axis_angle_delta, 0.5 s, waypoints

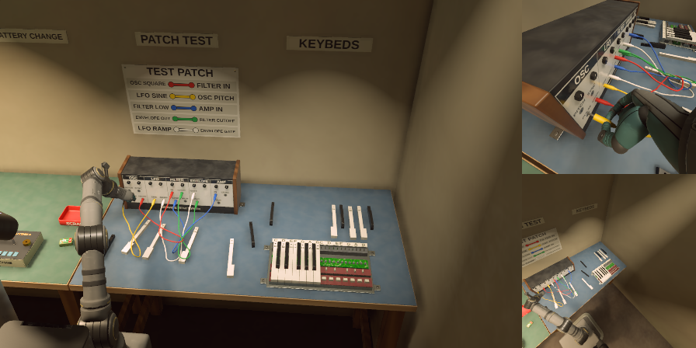R 622 91 88, 55 28 -78, -1 -94 -34, 0, tips 14 31 91, 15 47 93, 5 38 51. Base. Camera -783 -554 1244, 81 7 -58, 9 -100 0

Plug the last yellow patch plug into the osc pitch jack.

position: 1.3 0.0 -0.1; thumb: 0.3 1.5 -0.9; index: 0.4 -1.6 -1.2
base: 0.0 0.0 0.0
